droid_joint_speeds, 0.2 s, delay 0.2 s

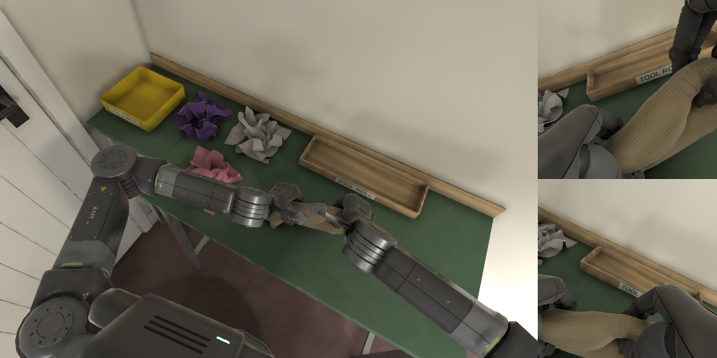R joints 121 40 -107 117 63 -59 93, 528 -66 90, 5 29 -96, 100 1 5, 0, tips 15 42 121, 23 56 124, 6 57 123, -10 43 56, -22 42 51. L joints 91 34 -84 116 45 -77 96, 521 29 24, 5 -31 -95, -100 -9 -2, 18, tips 15 -24 124, 23 -59 123, 6 -55 127, -10 -44 56, -22 -42 51. Torso joints 174. Base. Camera 164 -59 775, 47 23 -85, 49 -87 4

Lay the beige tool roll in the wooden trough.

[0.00, 0.00, 0.00, 0.00, 0.00, 0.00, 0.00, 1.00, 0.000, 0.000, 0.000, 0.000, 0.000, 0.000, 0.000, 0.000, 0.000, 0.000, 0.000, 0.000, 0.000, 0.000, 0.000, 0.08, 0.03, 0.05, -0.04, 0.13, 0.01, -0.16, 0.97, 0.000, 0.000, 0.000, 0.000, 0.000, 0.000, 0.001, 0.005, 0.003, 0.000, 0.000, 0.000, 0.000, 0.000, 0.000, 0.000, 0.000, 0.000, 0.00]
